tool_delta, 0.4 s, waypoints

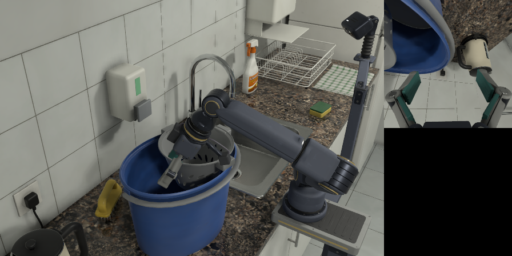R -64 621 806, -49 87 9, -18 0 -98, 96. Camera 1877, 0 53 85, 100 1 0

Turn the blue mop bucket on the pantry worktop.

R502502515499500499464
